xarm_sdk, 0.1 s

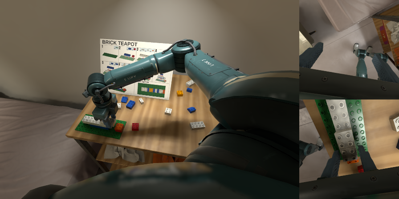R 456 -123 65, 0 1 -100, 62 -78 0, 41. L 452 363 297, 0 0 -100, 0 -100 0, 110. Base. Head -39 46. Camera 92 -51 545, 54 -44 -72, -63 -78 0
right.set_servo_cartesian([456.2, -123.3, 64.6, -179.8, -0.4, 38.3])
right.set_gripper_position(317)
left.set_servo_cartesian([452.2, 362.7, 296.7, 180.0, 0.0, 0.0])
left.set_gripper_position(850)
base.move(0.0, 0.0, 0.0)
head.move(-39.0, 46.1)

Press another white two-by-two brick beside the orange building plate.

right.set_servo_cartesian([456.7, -122.9, 64.7, -180.0, -0.5, 38.5])
right.set_gripper_position(329)
left.set_servo_cartesian([452.1, 362.7, 297.1, 180.0, 0.0, 0.0])
head.move(-38.8, 46.1)
